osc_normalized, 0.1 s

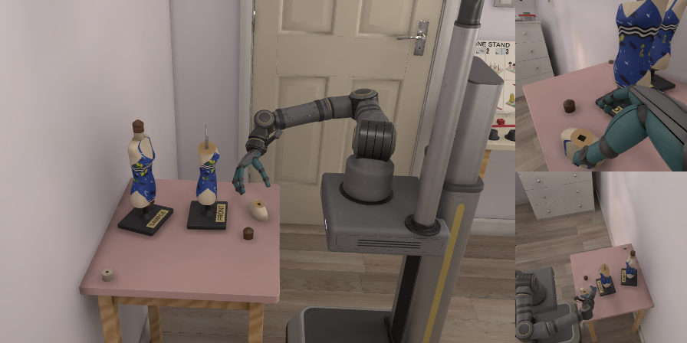R 372 -39 819, -36 61 -71, 86 51 0, 71, tips 13 -2 105, 20 81 106, 6 81 105. Base. Camera 343 1286 1627, 1 -87 -50, -100 -3 3

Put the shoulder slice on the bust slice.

[-0.016, 0.024, -0.060, 0.000, 0.000, 0.000, -0.55, 0.000, 0.000, 0.000, 0.000, 0.000, 0.000, 0.000, 0.000, 0.000, 0.000, 0.000, 0.000]
